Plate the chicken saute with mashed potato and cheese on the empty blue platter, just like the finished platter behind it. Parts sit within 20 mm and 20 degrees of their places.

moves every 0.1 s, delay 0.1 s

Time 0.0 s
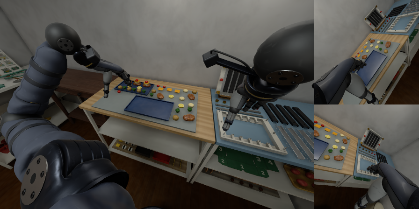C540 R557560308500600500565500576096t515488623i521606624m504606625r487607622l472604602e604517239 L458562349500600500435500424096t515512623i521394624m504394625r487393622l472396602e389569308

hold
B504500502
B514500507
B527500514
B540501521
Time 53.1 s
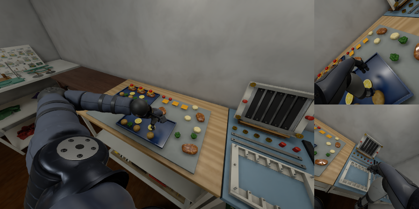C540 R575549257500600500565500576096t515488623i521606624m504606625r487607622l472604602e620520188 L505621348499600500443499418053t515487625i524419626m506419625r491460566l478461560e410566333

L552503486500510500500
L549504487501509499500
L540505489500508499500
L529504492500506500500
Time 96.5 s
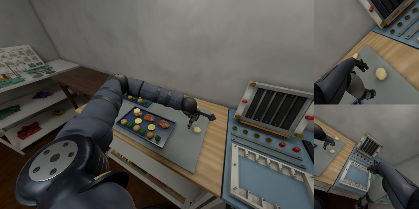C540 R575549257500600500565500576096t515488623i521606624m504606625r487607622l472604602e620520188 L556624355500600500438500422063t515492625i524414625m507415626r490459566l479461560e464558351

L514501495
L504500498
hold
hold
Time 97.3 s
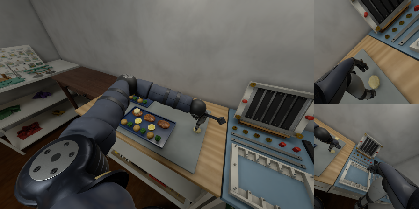C540 R575549257500600500565500576096t515488623i521606624m504606625r487607622l472604602e620520188 L561626353500600500435500424061t515492625i524415625m507416626r490459566l479461560e467559351

L499520500500507500500t500497500i500505500m500505500
L500518500500505500500t500497500i500505500m500506500
L500514500t500497500i500506500m500506500
L500509500t500496500i500505500m500506500
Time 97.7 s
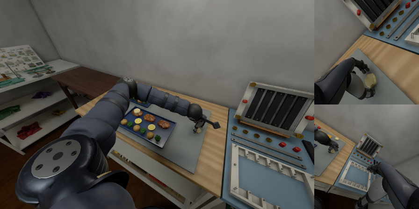C540 R575549257500600500565500576096t515488623i521606624m504606625r487607622l472604602e620520188 L561633353500600500430500429049t515488625i524423626m507424626r490459566l479461560e467563350

L500504500t500496500i500506500m500506500
L500501500t500496500i500506500m500506500
Lt500495500i500506500m500506500
Lt500500499i500507500m500501500
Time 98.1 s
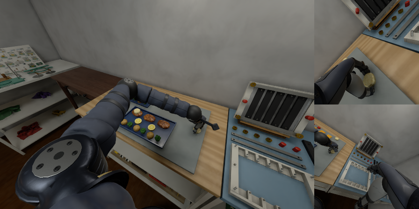C540 R575549257500600500565500576096t515488623i521606624m504606625r487607622l472604602e620520188 L561634353500600500430500429040t515485625i524430626m507430626r490459566l479461560e467563350

Lt500495499i499503499m500502499l500500499
Lt501493499i499501499r500500498l500500498
L500499500t501492499i499501499m500503499r500500497l501500497
L500493500i500503499
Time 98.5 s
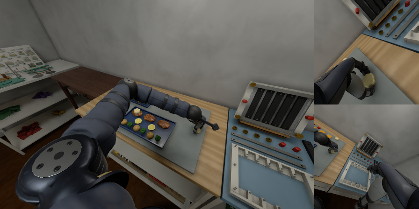C540 R575549257500600500565500576096t515488623i521606624m504606625r487607622l472604602e620520188 L561634353500600500430500429039t515484624i524430626m507430626r490459564l479461558e467563350

L498485501t500494500r500500497l500499498
L489478503e488487501
L478476506500499500500e476483502
L464479511
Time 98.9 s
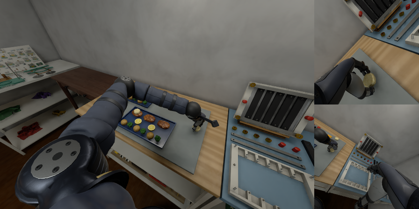C540 R575550257500600500565500576096t515488623i521606624m504606625r487607622l472604602e620520188 L557627354500600500430500428039t515484625i524431625m507430626r490459561l478460556e461559351

L454486514500499500500
L451490517500498500500
L450496516
L450497516500498501500e450497487
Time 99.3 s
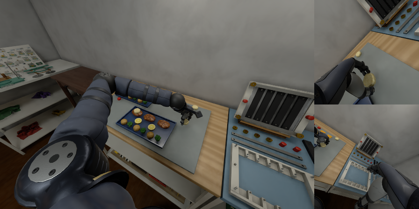C540 R575548257500600500565500576096t515488623i521606624m504606625r487607622l472604602e620520188 L537621360501600500432501427039t515484625i524431625m507430626r490459561l478460556e440556348

L450497516500498500500e451497483
L450497516500498500500e451498479
L450498516e454501477
L450498516499499500500
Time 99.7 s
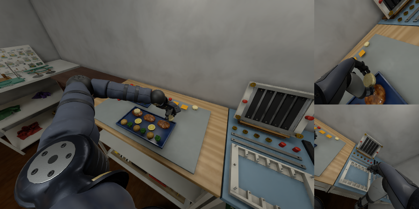C540 R575549257500600500565500576096t515488623i521606624m504606625r487607622l472604602e620520188 L518621367501600501434501425039t515484625i524431625m507430626r490459561l478460556e424556342

L451498516499498500500
L452498515500498501500
L455499514500498501500
L464502511
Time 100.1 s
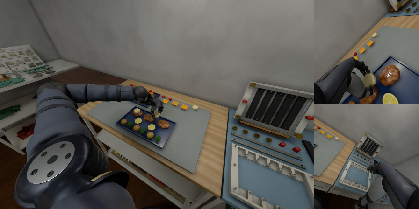C540 R575549257500600500565500576096t515488623i521606624m504606625r487607622l472604602e620520188 L494620374500600500436500423039t515484625i524431625m507430626r490459561l478460556e404558328

L476504508
L488504505
L496502502
hold
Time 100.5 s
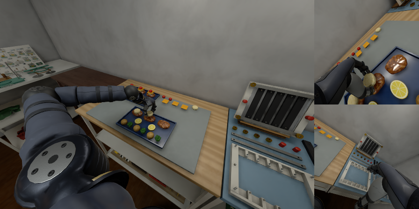C540 R575549257500600500565500576096t515488623i521606624m504606625r487607622l472604602e620520188 L488622376500600500436500423039t515484625i524431625m507430626r490459561l478460556e400558324

hold
L501508499
L501516499
L500517500
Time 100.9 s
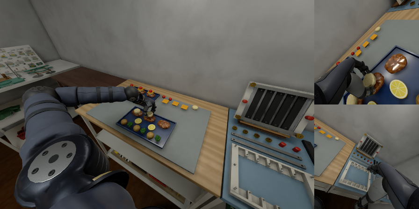C540 R575549257500600500565500576096t515488623i521606624m504606625r487607622l472604602e620520188 L488625376500600500436500423039t515484625i524431625m507430626r490459561l478460556e400558325

L500511500501499500500
L500505500
L500501499500500500500
hold
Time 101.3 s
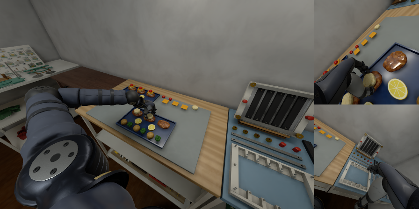C540 R575549257500600500565500576096t515488623i521606624m504606625r487607622l472604602e620520188 L488628376500600500437500423039t515484625i524431625m507430626r490459561l478460556e401558325

hold
L500500501500499500500t500495499i500502500l500500499
L500500500500497500500t500498500i500501500m500501500l500500499
Lt500501500i500499500m500499500l500500501
L500499500t500502500i500498500m500498500l500500501
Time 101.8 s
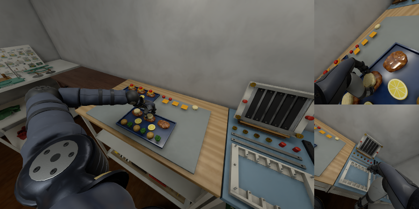C540 R575549257500600500565500576096t515488623i521606624m504606625r487607622l472604602e620520188 L488628376500600500439500421040t515485625i524430626m507430626r490459561l478460555e401558325

L500497500t500503500i500496500m500496500
L500494500t500504500i500496500m500495500
L502489500t500510500i500487500m500486500r500500502l500500501
L505485501t500506500l501501503
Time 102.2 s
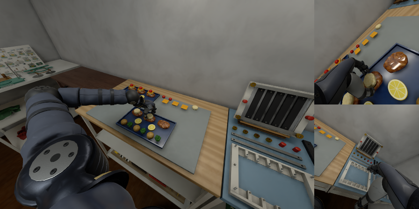C540 R575549257500600500565500576096t515488623i521606624m504606625r487607622l472604602e620520188 L488626376500600500439500421049t515489625i524425626m507425626r490459561l478460556e401558325

L516483505t500502500i499491500r500500502
L528484510r500500502l501501502
L539490513500499500500r500500502
Re500500501 L546496516r500500502l500500501e540493531
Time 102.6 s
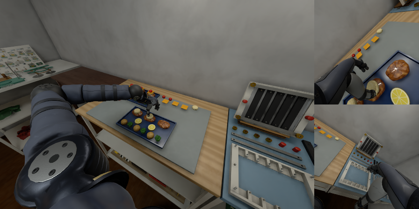C540 R575549257500600500565500576096t515488623i521606624m504606625r487607622l472604602e620520188 L496620379500600500439500421064t515493625i524414626m507414626r490460564l479461559e409557332

L549500516500499500500e544492530
L549501517r500500501
L548504516500498500500
L548504516
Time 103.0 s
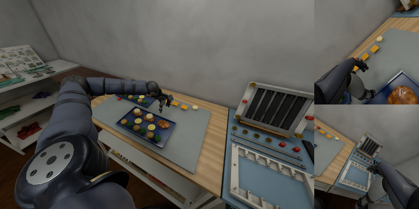C540 R575549257500600500565500576096t515488623i521606624m504606625r487607622l472604602e620520188 L517620386500600500440500420064t515493625i523414626m507414626r490460566l479461560e429555344

L548503516
L548503516501499499500e548499512
L548503516
L548503516501499500500
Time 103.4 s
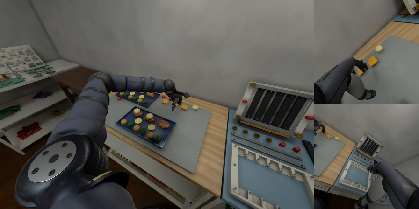C540 R575549257500600500565500576096t515488623i521606624m504606625r487607622l472604602e620520188 L537621393500600500441500419064t515493625i523414626m507414626r490460566l479461560e450556350

L548504516
L548504516501499500500
L546504516
L543505514500499500500e552507490
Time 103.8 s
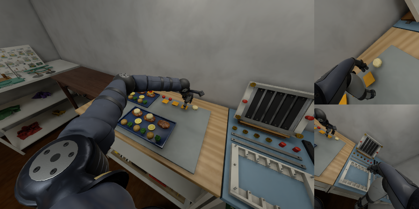C540 R575549257500600500565500576096t515488623i521606624m504606625r487607622l472604602e620520188 L558623400500600500442500418064t515493625i523414626m507414626r490460566l479461560e473559350

L535504512
L526502510501499499500
L513501506
hold
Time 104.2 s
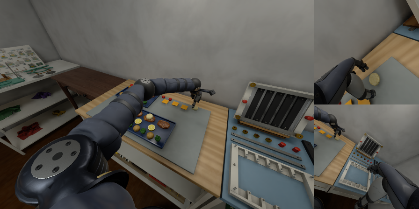C540 R575550257500600500565500576096t515488623i521606624m504606625r487607622l472604602e620520188 L572625405500600500443500418064t515493625i523414626m507414626r490460566l479461560e488562346

hold
hold
L500508500t500497500i500503500m500505500
L500516500t500496500i500504500
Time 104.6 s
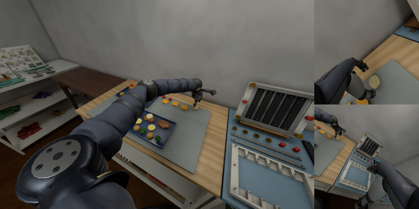C540 R575549257500600500565500576096t515488623i521606624m504606625r487607622l472604602e620520188 L572625405501600500443500418064t515493625i523414626m507414626r490460566l479461560e489563346

L500520500i500504500m500505500
L500518500t500496500i500505500m500506500
L500514499i500505500m500506500
L500508500t500496500i500505500m500506500
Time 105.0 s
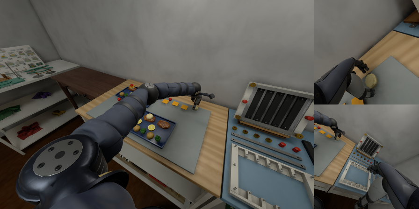C540 R575549257500600500565500576096t515488623i521606624m504606625r487607622l472604602e620520188 L572633405500600500443500418052t515488625i523420626m507422626r490460566l479461560e490567345

L500504500t500496500i500505500m500506500
Lt500496500i500506500m500506500
Lt500496500i500506500m500506500
Lt500501500i500506500m500501500
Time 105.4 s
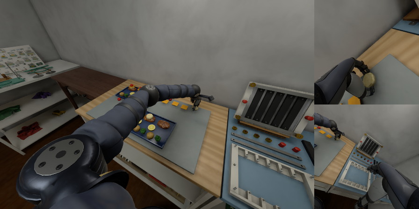C540 R575549257500600500565500576096t515488623i521606624m504606625r487607622l472604602e620520188 L572635405500600500443500418042t515485625i523427626m507428626r490460566l479461560e490568345

Li500506500m500500499
Lt500496500i500501500m500503499
L499499500t501492499i500501499m500505499r500500499l500500498
L499493500r500500497
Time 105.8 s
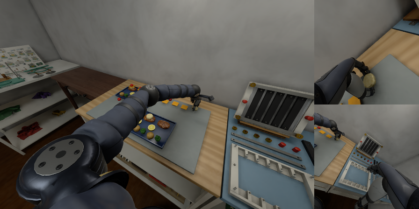C540 R575549257500600500565500576096t515488623i521606624m504606625r487607622l472604602e620520188 L572635405500600500443500418041t515486625i524430626m507430626r490460566l479461560e490568345

L498486499i500502499l501500497
L491479494i500503500r500500497
L482476487l500499498e470477512
L470478481r499499498e457476513
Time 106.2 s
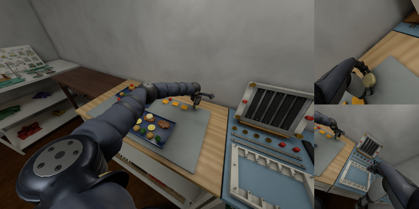C540 R575549257500600500565500576096t515488623i521606624m504606625r487607622l472604602e620521188 L569628403500600500443501418039t515484624i524430626m507430626r491460562l479461556e482562348

L462485475
L458491472
L457495471499500501500
L457497471
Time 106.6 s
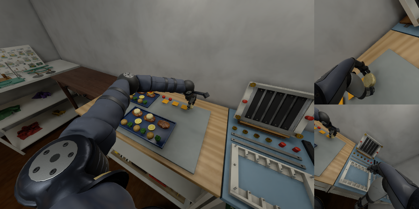C540 R575549257500600500565500576096t515488623i521606624m504606625r487607622l472604602e620520188 L554622392501600501443501418039t515484624i524430626m507430626r490459561l478460555e460556351

L458498470e452494496
Re499499499 L457498470e455495494
L457498471e454497491
L457497471
